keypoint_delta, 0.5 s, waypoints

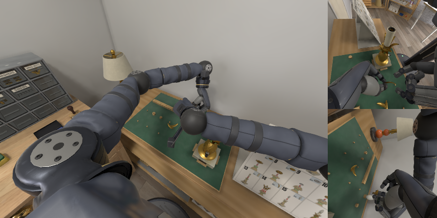R 109 399 361, 52 74 44, -61 -4 79, 12, tips 15 28 124, 15 65 125, 6 44 74, -10 40 66, -21 39 59. L 141 426 386, -62 73 -30, -74 -41 53, 0, tips 15 -38 125, 16 -53 126, 6 -43 71, -10 -41 63, -21 -39 57. Base. Camera 614, 0 71 71, 100 0 0

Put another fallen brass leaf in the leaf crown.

R509523504499495511504494503t500501500i500500500m500500498r500501497l500500498 L499500500501501500501501500t500496499i500504499m500500500r500500500l500500501
